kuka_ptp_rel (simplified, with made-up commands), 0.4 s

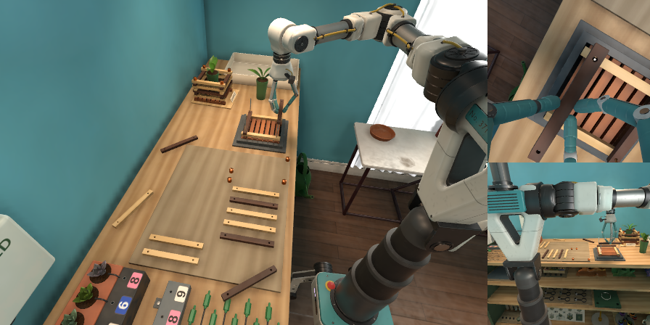R joints 74 88 -76 122 89 -93 37, 394 -486 132, -9 -2 -100, 99 -7 -8, 15, tips 0 -17 200, 9 8 198, -10 8 198. Torso joints 417. Base. Camera 461 407 721, 5 -70 -71, -99 -10 3

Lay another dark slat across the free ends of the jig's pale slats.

PTP_REL {A1 -3.79, A2 -0.68, A3 -2.46, A4 -0.91, A5 -3.47, A6 5.22, A7 -0.03}
GRIP(0.0)
